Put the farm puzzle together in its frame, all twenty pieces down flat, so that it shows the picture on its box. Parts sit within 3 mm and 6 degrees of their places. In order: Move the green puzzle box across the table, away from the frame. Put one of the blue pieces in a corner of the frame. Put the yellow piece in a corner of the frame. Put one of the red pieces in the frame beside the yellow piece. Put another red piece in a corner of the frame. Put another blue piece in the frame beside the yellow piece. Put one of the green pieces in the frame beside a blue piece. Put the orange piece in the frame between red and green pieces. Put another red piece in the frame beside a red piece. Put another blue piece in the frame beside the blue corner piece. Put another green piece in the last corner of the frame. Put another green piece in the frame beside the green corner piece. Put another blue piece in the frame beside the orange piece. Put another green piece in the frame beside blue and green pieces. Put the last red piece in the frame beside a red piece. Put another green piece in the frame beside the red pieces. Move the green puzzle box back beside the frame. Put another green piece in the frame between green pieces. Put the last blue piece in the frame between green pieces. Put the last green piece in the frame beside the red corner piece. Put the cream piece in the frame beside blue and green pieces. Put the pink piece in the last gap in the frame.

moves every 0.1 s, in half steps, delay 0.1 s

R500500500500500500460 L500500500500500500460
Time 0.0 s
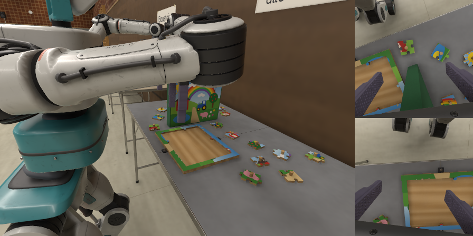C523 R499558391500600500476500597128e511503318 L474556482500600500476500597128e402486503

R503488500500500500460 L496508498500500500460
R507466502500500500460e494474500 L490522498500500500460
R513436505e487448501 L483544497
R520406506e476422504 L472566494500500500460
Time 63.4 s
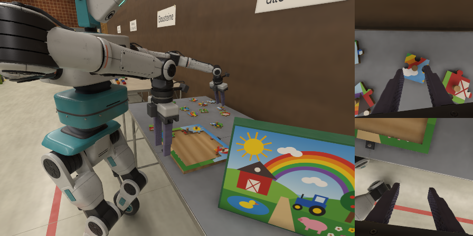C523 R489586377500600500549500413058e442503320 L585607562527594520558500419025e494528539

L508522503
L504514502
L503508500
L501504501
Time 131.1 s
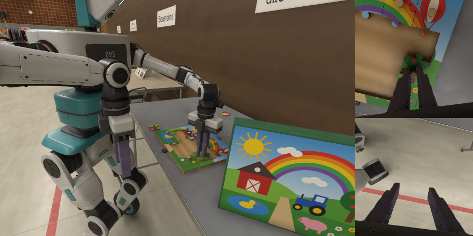C523 R462586352500600500549500413058e408506302 L528609404500600500576500435012e510541477

L500510500
L501510501
L501508501
hold
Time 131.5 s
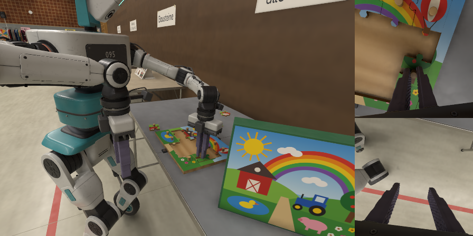C523 R462586352500600500549500413058e408506302 L528611404500600500576500435012e509542477

L500500500500500500518
hold
hold
hold
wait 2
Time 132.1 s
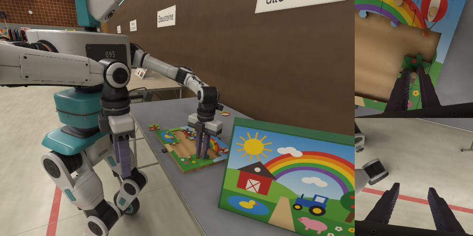C523 R462586352500600500549500413058e408506302 L528611404500600500576500435030e509542477

hold
hold
L500474500
L501450501500500500528
L504444516501500499500
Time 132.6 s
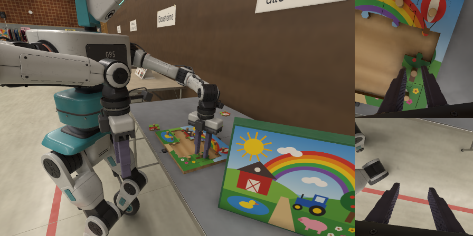C523 R462586352500600500549500413058e408506302 L528605404500600500576500435030e510539477

L506452533
L513466557503500497500
L517480581507500496500e508482564
L520490599509500495500
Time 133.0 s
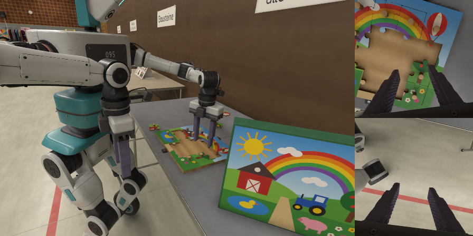C523 R462586352500600500549500413058e408506302 L530597416503600503576499435058e512535488

L523496614509500495500
L524500621509500495500
L524500621509500495500
L523500619510500493500
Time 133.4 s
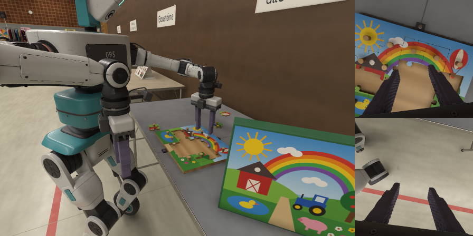C523 R462586352500600500549500413058e408506302 L536597442508599508576499435058e510534509

L526500619510498493500
L526500619509498495500
L526500619509500495500e463478580
L523500619510500493500
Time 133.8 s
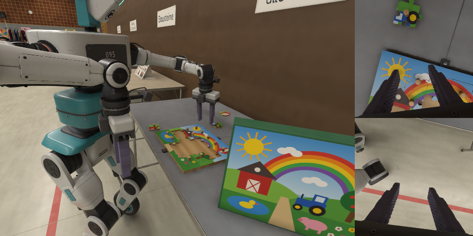C523 R462586352500600500549500413058e408506302 L541597469513598515576499436058e502530528

L524498618510500493500
L526500619510500493500
L524500621510500493500
L523498619510500493500
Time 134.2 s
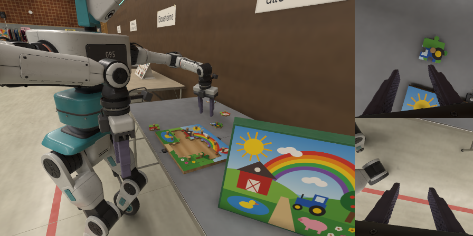C523 R462586352500600500549500413058e408506302 L546597496519596522576500435058e491526543

L524498618507500493500
L526498619507500493500
L524498621510500493500
L524498618510500493500
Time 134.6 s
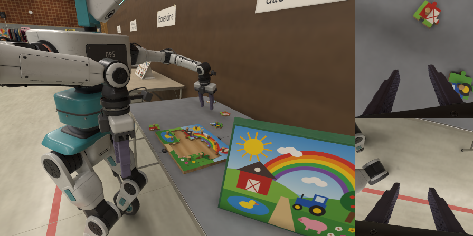C523 R462586352500600500549500413058e408506302 L552596523523593528576500435058e479523553

L524498618509500492500
L526498619509500492500
L524498621509498492500
L523500619509500492500
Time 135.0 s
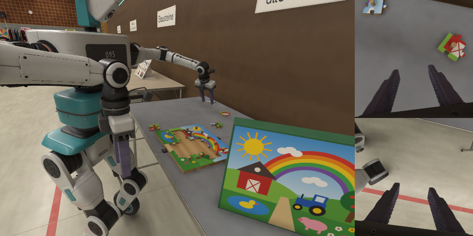C523 R462586352500600500549500413058e408506302 L557596550528590534577500436058e471519558

L524500618509500492500
L524500618509500492500
L523500616510500493500
L522506607510500493500
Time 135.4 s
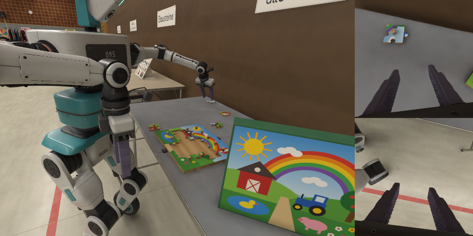C523 R462586352500600500549500413058e408506302 L562596577533586540576501436058e468518559

L521512594507500493500
L515516574506500494500
L512518555504500496500
L509518536503500497500
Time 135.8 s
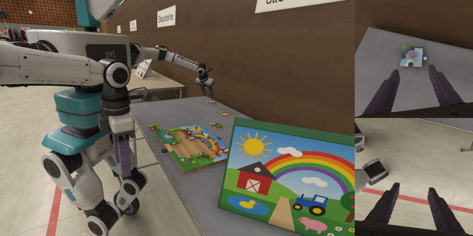C523 R462586352500600500549500413058e408506302 L565599595536583543576501435058e470520558

L507514521
L503506511501500499500
L500502503
hold
